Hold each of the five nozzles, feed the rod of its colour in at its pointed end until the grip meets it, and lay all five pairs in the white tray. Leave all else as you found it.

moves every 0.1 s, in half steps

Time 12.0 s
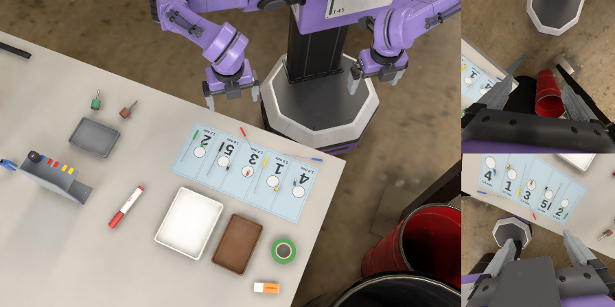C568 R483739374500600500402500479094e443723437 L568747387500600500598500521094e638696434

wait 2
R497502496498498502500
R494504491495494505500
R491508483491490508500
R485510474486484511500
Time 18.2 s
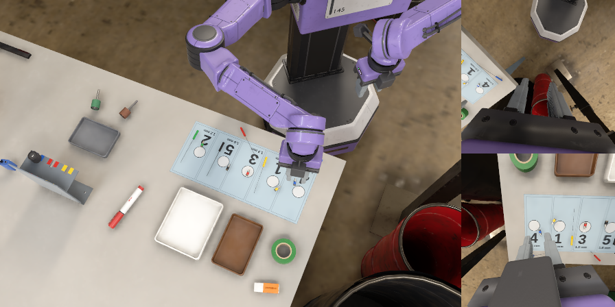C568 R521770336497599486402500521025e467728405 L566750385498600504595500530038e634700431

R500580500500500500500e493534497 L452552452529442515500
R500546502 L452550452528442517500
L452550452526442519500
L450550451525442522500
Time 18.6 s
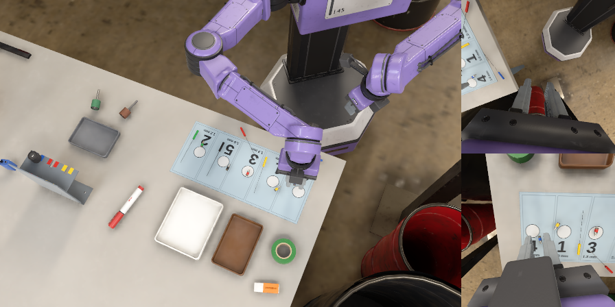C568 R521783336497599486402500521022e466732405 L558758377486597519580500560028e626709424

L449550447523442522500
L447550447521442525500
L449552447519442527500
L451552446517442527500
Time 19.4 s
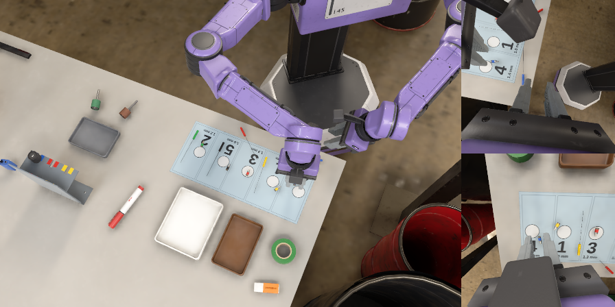C568 R521783336497599486402500521022e466732405 L544775362450584518534500594028e625730418

L492536489503468518500
L495520497
hold
hold
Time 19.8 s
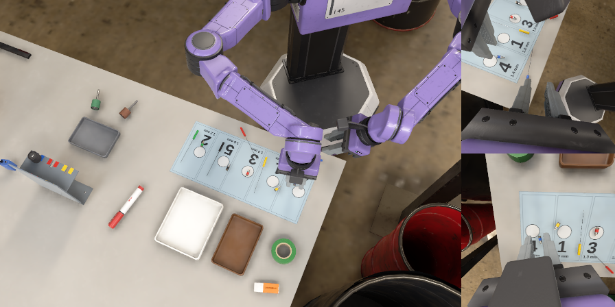C568 R521783336497599486402500521022e466732405 L543779361441580512520500598028e631734417

hold
hold
R500522502500494500493 L502500500
R500542502500488500500
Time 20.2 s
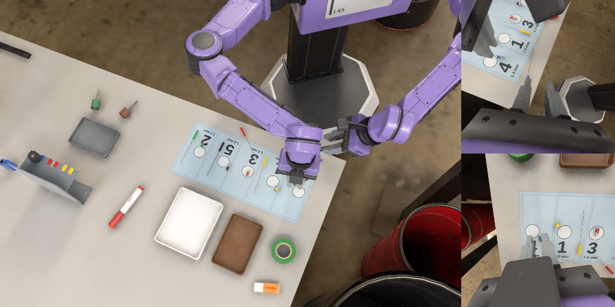C568 R521783336497599486402500521017e466732405 L543779361441580512520500598028e631734417

R498552502
R500546502
R500534502
R500524502
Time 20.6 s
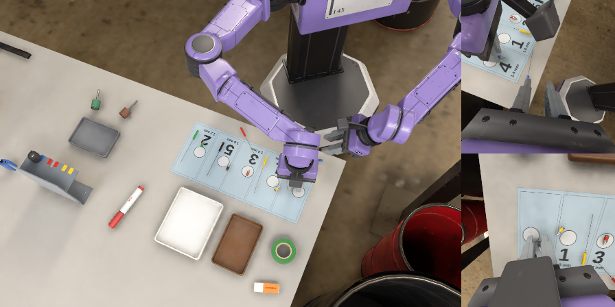C568 R521791336498599486401500516015e465735405 L543779361441580512520500598028e631734417

hold
hold
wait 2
R500502500
R500500500500500500485
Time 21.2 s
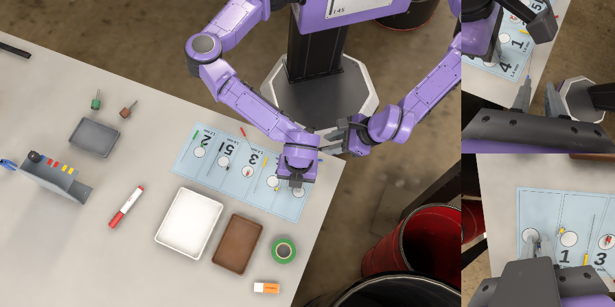C568 R521792336498599486401500516015e465735405 L543779361441580512520500598028e631734417

hold
hold
hold
R500496500 L498500498
R502482500499502492500 L486504488
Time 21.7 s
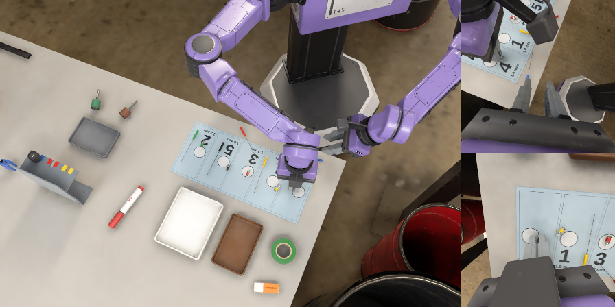C568 R521792336498599486401500516006e465735405 L543779361441580512520500598028e631734417

R504466499497506484500 L473510477
R504456497495512472500e470504524 L464514470
R502458498493516463500 L462516471
R497462496492518457500 L471510477
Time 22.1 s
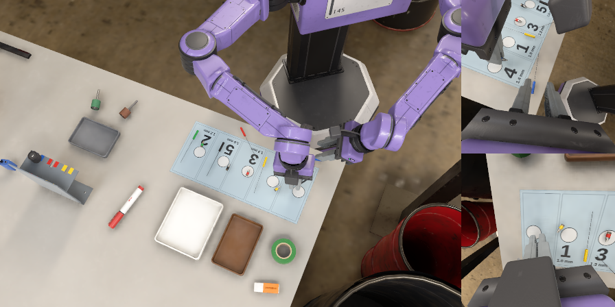C568 R521786336510598483403514522006e462735408 L538781357441580512520500598028e622736417

R495466497491518455500
R491466496489520453500
R489468494487520454500 L498500498
R486470492483520454500
